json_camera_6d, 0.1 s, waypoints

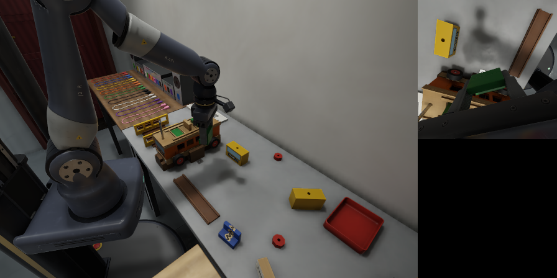R -8 -12 705, 2 79 61, -30 59 -75, 55. Base. Camera 594, -2 -79 -62
{"arm": {"position": [-0.008, -0.012, 0.705], "rotation": [0.953, 0.168, -0.251, -0.302, 0.591, -0.748], "gripper": 0.055}, "base": [0.000, 0.000, 0.000]}

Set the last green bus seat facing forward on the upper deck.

{"arm": {"position": [-0.019, -0.017, 0.707], "rotation": [0.976, 0.118, -0.185, -0.219, 0.603, -0.767], "gripper": 0.045}, "base": [0.000, 0.000, -0.001]}
